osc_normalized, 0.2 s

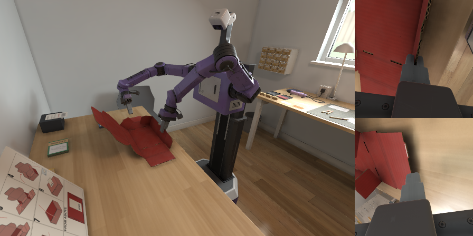R 555 -311 43, -1 65 -76, 0 -76 -65, 0. L 466 34 60, 31 -4 -95, -95 -2 -31, 2. Base. Camera 838 816 579, -46 -77 -45, -87 50 3

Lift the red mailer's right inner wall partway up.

[0.001, 0.133, -0.049, 0.131, -0.008, 0.007, 0.99, -0.002, 0.009, 0.008, -0.030, -0.004, -0.001, 1.00, 0.000, 0.000, 0.000]
